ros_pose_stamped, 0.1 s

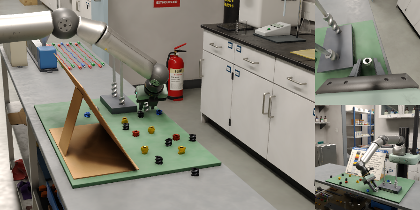R 740 63 31, 6 68 -73, 100 -9 0, 35. Base. Camera 97 -1693 661, 35 88 -32, 93 -36 1
pose: {position: {x: 0.7401, y: 0.0626, z: 0.0315}, orientation: {x: -0.686, y: -0.629, z: -0.270, w: 0.245}}
gripper: {position: 0.0347}
base: {forward: 0.0000, left: 0.0000, turn_left: 0.000}

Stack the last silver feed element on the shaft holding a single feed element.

pose: {position: {x: 0.7401, y: 0.0626, z: 0.0316}, orientation: {x: -0.687, y: -0.629, z: -0.270, w: 0.245}}
gripper: {position: 0.0000}
base: {forward: 0.0000, left: -0.0001, turn_left: 0.000}
